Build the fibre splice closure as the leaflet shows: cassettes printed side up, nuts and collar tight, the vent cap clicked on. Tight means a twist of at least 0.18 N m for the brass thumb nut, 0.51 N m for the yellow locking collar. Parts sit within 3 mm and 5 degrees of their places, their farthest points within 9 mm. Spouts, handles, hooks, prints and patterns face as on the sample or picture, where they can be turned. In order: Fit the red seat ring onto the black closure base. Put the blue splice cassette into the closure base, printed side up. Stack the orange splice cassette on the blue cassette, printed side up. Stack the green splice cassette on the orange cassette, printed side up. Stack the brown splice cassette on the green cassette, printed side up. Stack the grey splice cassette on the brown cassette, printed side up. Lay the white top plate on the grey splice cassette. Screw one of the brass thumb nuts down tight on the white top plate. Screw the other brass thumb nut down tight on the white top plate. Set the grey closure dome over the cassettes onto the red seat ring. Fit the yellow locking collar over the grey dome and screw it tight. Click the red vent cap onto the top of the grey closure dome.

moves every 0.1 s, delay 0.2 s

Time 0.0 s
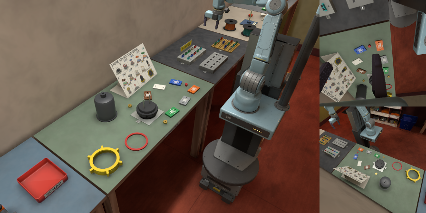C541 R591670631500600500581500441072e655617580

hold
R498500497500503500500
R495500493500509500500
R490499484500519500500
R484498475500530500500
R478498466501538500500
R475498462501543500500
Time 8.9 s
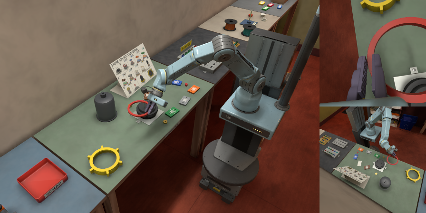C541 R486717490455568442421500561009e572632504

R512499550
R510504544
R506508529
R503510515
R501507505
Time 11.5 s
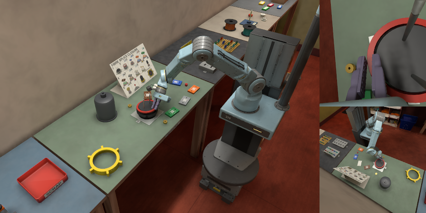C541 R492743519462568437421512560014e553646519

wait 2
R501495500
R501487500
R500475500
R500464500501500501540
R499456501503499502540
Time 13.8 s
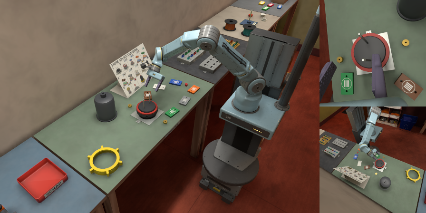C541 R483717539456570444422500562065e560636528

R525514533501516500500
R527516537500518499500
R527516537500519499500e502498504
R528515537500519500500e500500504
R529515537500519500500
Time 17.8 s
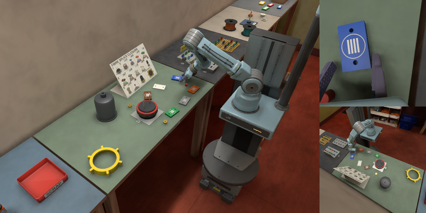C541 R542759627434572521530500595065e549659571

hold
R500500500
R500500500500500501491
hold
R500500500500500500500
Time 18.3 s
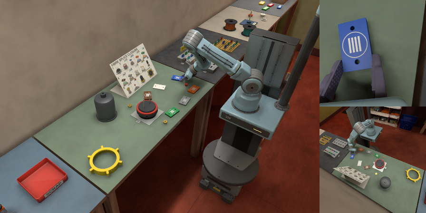C541 R542759626434572521530500595049e548661570

hold
hold
R498494499
R494487496500498500500
R484479489500494500500
R473474482500490500500
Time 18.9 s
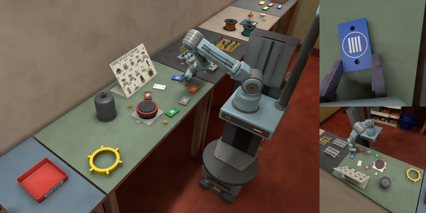C541 R542759626434572521530500595049e549660570

R464474476500488500500
R459477473500486500500
R456479471500484500500
R456480470500484500500
R457481468500484501500
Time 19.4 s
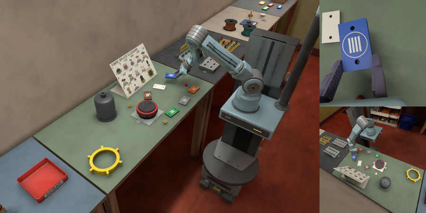C541 R527746615431572508512500599049e552649558

R459481465500484501500
R463481463500484500500
R466481460500483500500
R469481457499483500500
R472481454499483500500
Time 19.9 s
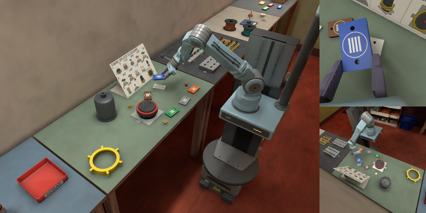C541 R502735595432572486479500598049e555642545

R476480452500483500500
R480481451500484500500e506493479
R484481449500484500500
R487483448500484500500
R488484448499483501500
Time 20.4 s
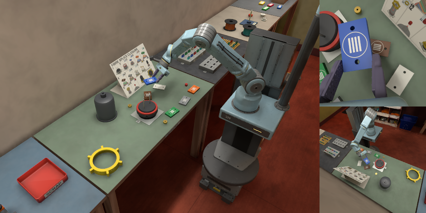C541 R489724570440572465450500586049e558638535

R488485447499483501500
R490491451500483500500
R492496459500485500500
R495503473499489500500
R498507487500493500500
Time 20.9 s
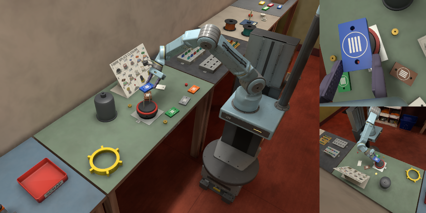C541 R483718545452572450428500569049e560636528

R499506496500496500500
hold
hold
hold
R500503501
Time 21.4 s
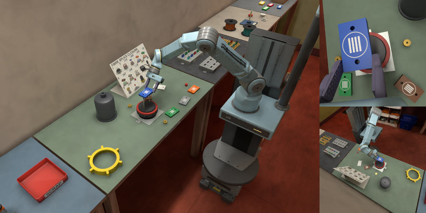C541 R482720537458572444419500559049e559638527

R501507501
R501508500
R500508500
R500507500
R500507500
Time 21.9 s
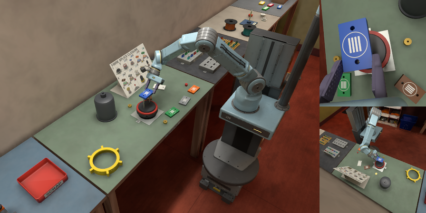C541 R482723537458572444420500559049e557639527

hold
R500501500500500499500
hold
hold
R500506500
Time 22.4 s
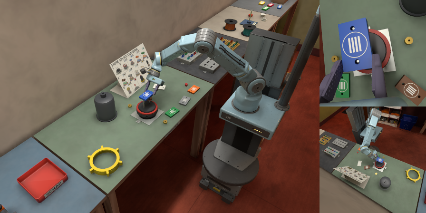C541 R482725537459572444420500559049e557640527

R500513500
R499523500
R500530500
R500530500
R500526500
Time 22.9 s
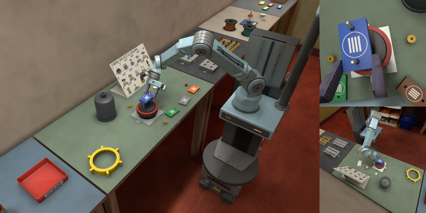C541 R482732537459572444420500559049e554643528

R500519500
R501512500
R501505500
R500502500
hold
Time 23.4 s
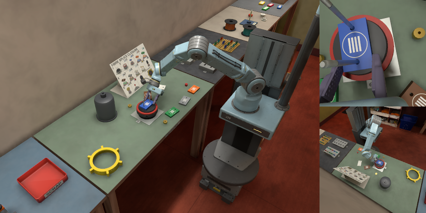C541 R482743537459572444420500560049e549650528

hold
R500500500500500500515
hold
hold
hold
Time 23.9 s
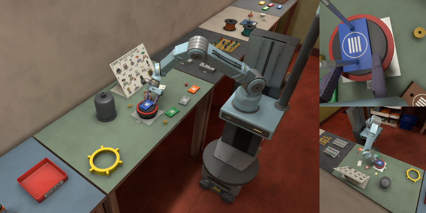C541 R482743537459572444420500559056e549650528

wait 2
R502496505
R506492512
R516490521
R527491527
R537496531500501500500e510486518
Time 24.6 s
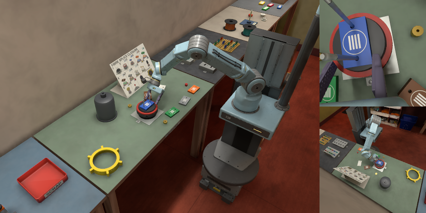C541 R483741539459572444420500559064e549649530

R542502533e509488520
R544505533e508490524
R544505533
R545506532
R544507532
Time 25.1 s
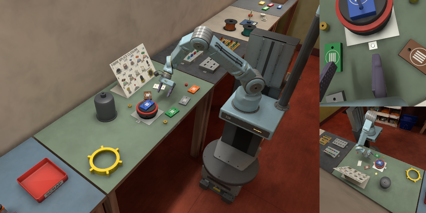C541 R505740558458572445420500560064e556641544

R545507533
R545506533501501499500
R545506532
R544506532
R544507533
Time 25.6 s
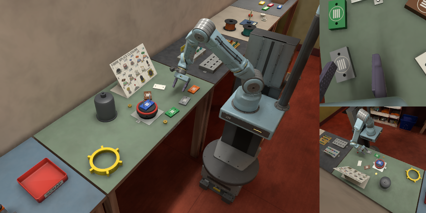C541 R527743573458572445421500561064e559639557

R544507532
R542506530
R537505527500501500500
R527504519
R517503512
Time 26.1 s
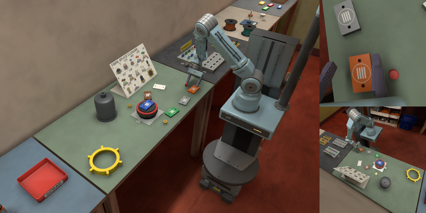C541 R551747590458573446421500561064e566640576

R507501505
hold
R500500500
hold
R500501500
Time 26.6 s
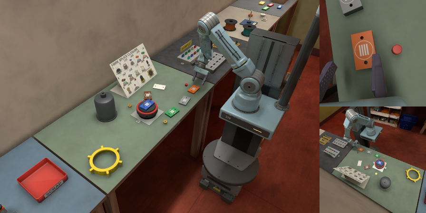C541 R559748596457573446421500562064e569641583

R498506502
R497513504500499500500
R497521504
R498525503500499500500
R500520501
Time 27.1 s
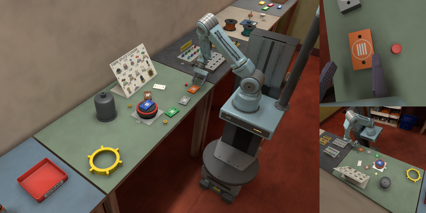C541 R558751597458573446421500561064e568644584

R502512499500500500480
R503505498
R502502499
hold
hold
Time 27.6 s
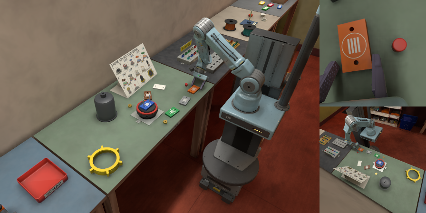C541 R559759597458573445420500561054e565651589

R500500500501500500491
hold
hold
hold
R500494500
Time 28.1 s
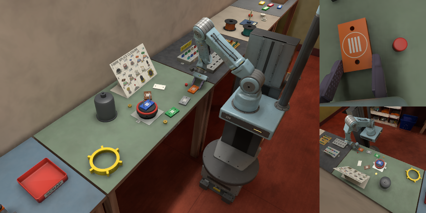C541 R559759597458573446421500561049e565651588

R499486498
R496474491
R491466483
R485465474
R480469465
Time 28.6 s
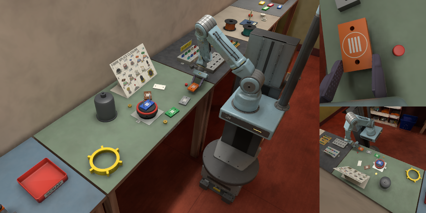C541 R558751595458573446421499561049e566646584

R478475459499499500500
R476479457
R475482457
R473484457
R470484459500500500500
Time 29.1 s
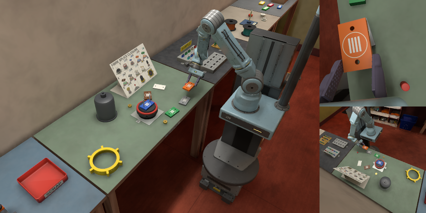C541 R545736572459573445420500560049e570629558

R466484461
R463484465
R460484469
R457484473
R455484476
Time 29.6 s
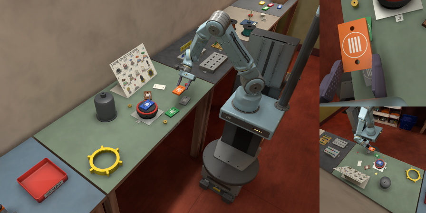C541 R528728554459573446420500560049e573625543

R453484481
R452485485
R450486486
R450489486
R453493488500499500500
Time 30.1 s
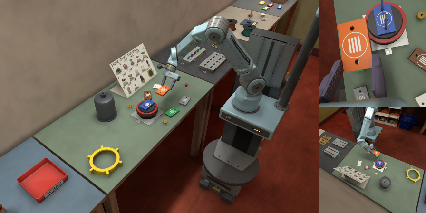C541 R500719542459573445420500560049e568628531

R458498489
R472504493500500501500
R486509497
R495507500
hold
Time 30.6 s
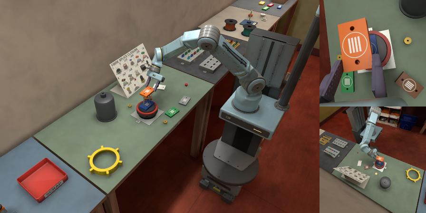C541 R482718537460573445420500560049e560636528

hold
hold
R501503501
R501506501500501500500
R500508501
R500508500
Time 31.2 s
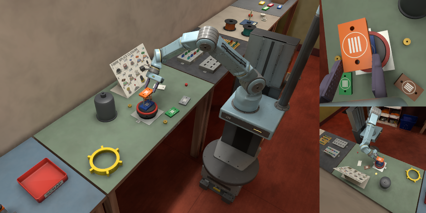C541 R482720537459573445420500560049e559638528

R500507500
R500506500
hold
hold
hold
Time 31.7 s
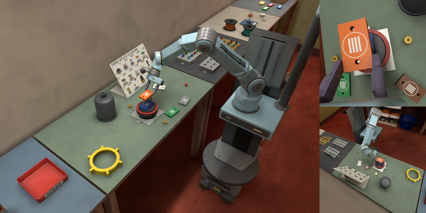C541 R482724537459573446420500560049e557639528

R500505500e497504497
R500511500
R500520500
R500525500
R500526500
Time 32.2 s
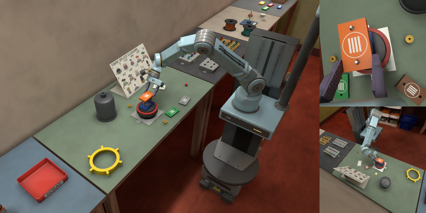C541 R482727537459573446420500560049e556641527

R500521500
R501515501
R501510501
R500505500
R500502500
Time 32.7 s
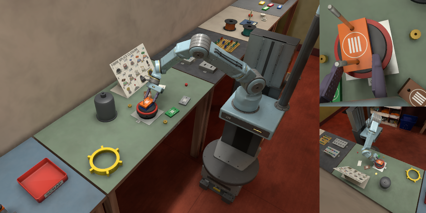C541 R482739537459573446420500560049e551648528

hold
hold
R500499500500500500515
hold
hold
hold
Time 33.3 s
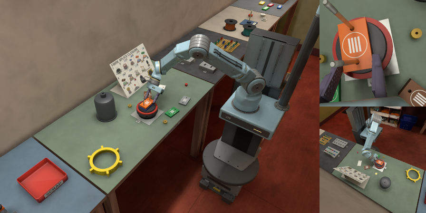C541 R482740537459573446420500560053e550648528

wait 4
R501498504
R504495509
R515493513500501500500
R527495513500502500500
R538502508500503500500
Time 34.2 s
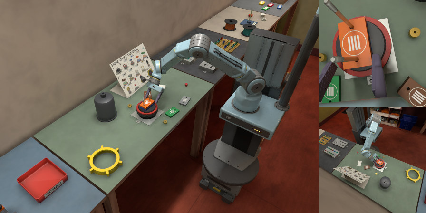C541 R483738539459573446420500560064e551647529

R544511502500504500500
R546516497499504500500
R545517496499504500500
R542516496500504500500
R537514496500503500500
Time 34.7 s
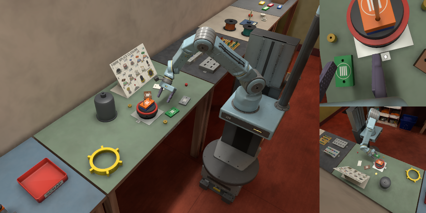C541 R503741542455573448424500565064e557639531

R526510497500502500500
R516506499
R507503499500501499500
hold
hold
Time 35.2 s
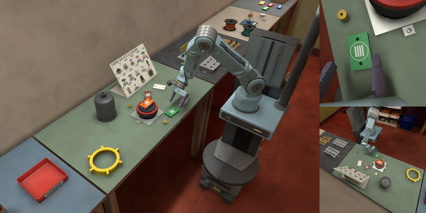C541 R520748540452572450428500569064e558638532

R500500500
R500501500
R500506500
R500513500
R500521500500499500500
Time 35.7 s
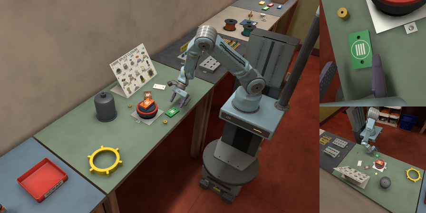C541 R520748540452573450428500569064e558638532

R501525500
R502520499
R502512498500500500480
R502505498
R502502499
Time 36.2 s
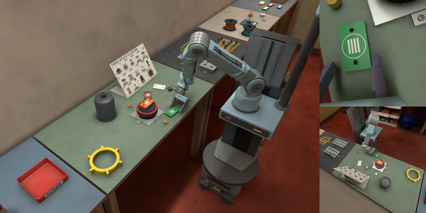C541 R521759540453573450427500569064e550647533

hold
hold
hold
R500500500500500500491
hold
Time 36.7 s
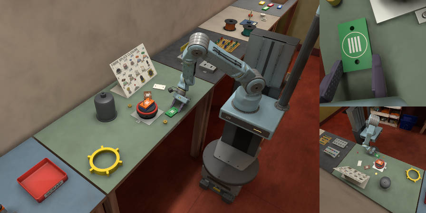C541 R521759540453573450427500569049e550648533

hold
R500493500
R500485500
R499472500500499500500
R497461500500498500500
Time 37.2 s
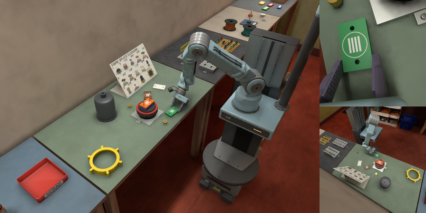C541 R521757540453573450427500569049e551647533

R494452500500498500500
R491449499500498500500
R485450499500498500500
R477452499500497501500
R468460498499497500500
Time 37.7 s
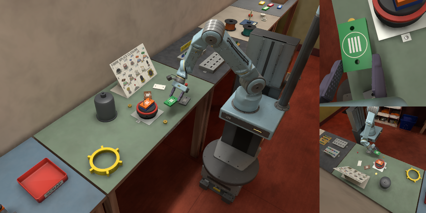C541 R517732539455573448425500566049e569627530

R459468497499497500500
R453479497500498500500
R450488497500498501500
R452496497500498501500
R457502497500498500500
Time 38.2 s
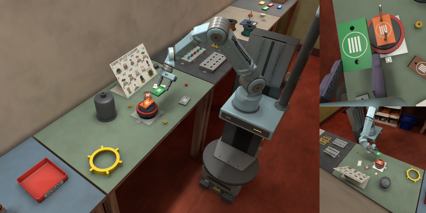C541 R498717538458573446422500562049e571627529

R472508498500498500500
R487511499
R496508500
hold
hold
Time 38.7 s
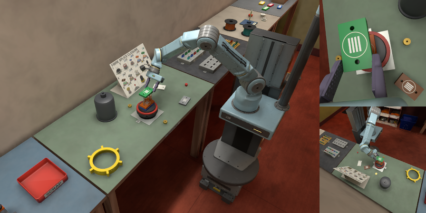C541 R482719537459573445420500560049e560636529

hold
R501503500
R501506500500501500500
R500508500
R500508500
R500508501
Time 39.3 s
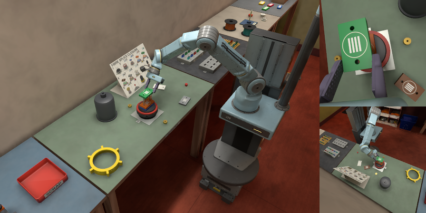C541 R482721537459573445420500560049e559638528

R500506501
R500503500
hold
hold
hold
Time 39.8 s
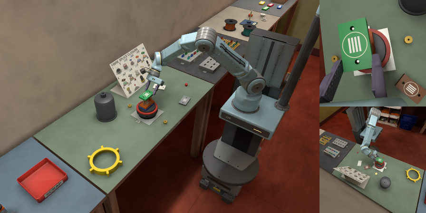C541 R482724537459573445420500560049e557639529

R500507500
R500515500
R500523500
R500525500e488515498
R500521500
R500514500
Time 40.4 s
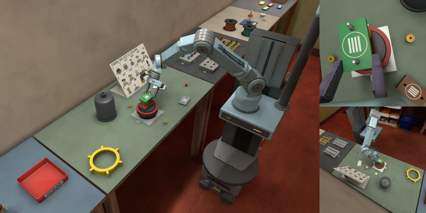C541 R482730537458573445420500561049e555642529

R501506500
hold
R500500500
hold
R500500500500500500515
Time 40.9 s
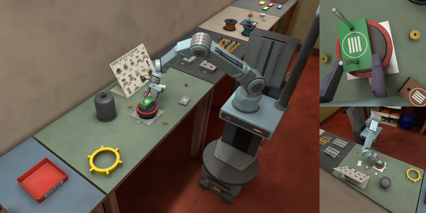C541 R482737537459573445420500561049e552646529

hold
hold
hold
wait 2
R502496505
R503493512500499500500
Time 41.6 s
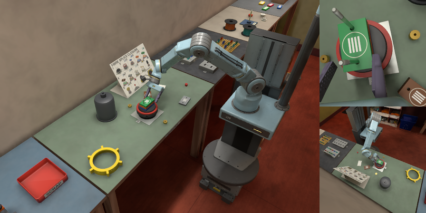C541 R482737537459573445420500561064e552646529

R504495525503493498500
R502500536507486496500
R496509541510480494500
R491516541512477494500
R487521540513475495500
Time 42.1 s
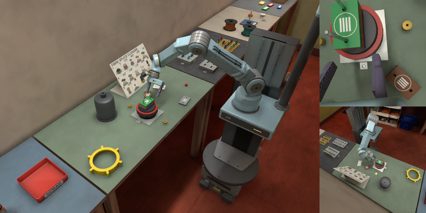C541 R483735549469578445413499549064e551646535

R486520540514475496500
R486519538513476498500
R487517534512478499500
R491513525509484500500
R494508515506490500500
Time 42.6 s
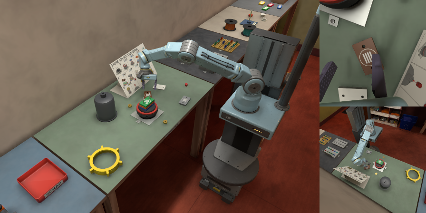C541 R476746571498591459400500505064e541666549

R497503507
R499501502501499501500
R500500500
hold
R500501500
